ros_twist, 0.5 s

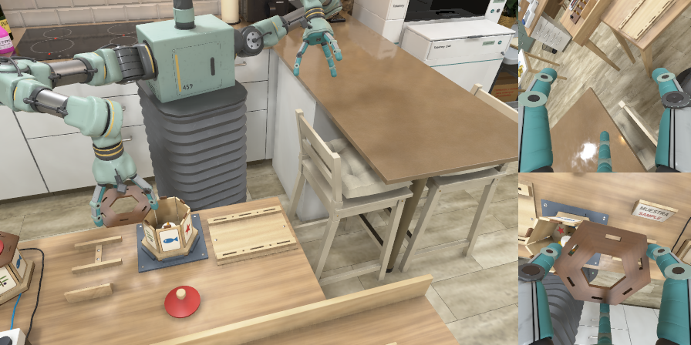R 468 -371 173, 0 -1 -100, -55 -83 1, 129, tips 0 -74 148, 62 36 147, -62 36 147. L 356 308 337, 66 -23 -71, -49 -85 -18, 142, tips 0 82 147, 71 -41 147, -71 -41 147. Camera 1199 -444 808, -66 41 -63, 52 86 2

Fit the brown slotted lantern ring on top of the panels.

right_twist: {linear: {x: 0.032, y: 0.129, z: -0.074}, angular: {x: 0.01, y: 0.00, z: -0.05}}
right_gripper: {position: 0.114}
right_thumb: {thumb_x: 0.000, thumb_y: 0.000, thumb_z: 0.000}
right_index: {index_x: 0.001, index_y: -0.003, index_z: -0.001}
right_middle: {middle_x: 0.001, middle_y: -0.002, middle_z: 0.001}
left_twist: {linear: {x: 0.001, y: 0.002, z: -0.001}, angular: {x: 0.00, y: 0.00, z: 0.00}}
left_gripper: {position: 0.142}
left_thumb: {thumb_x: 0.000, thumb_y: 0.000, thumb_z: 0.000}
left_index: {index_x: 0.000, index_y: 0.000, index_z: 0.000}
left_middle: {middle_x: 0.000, middle_y: 0.000, middle_z: 0.000}
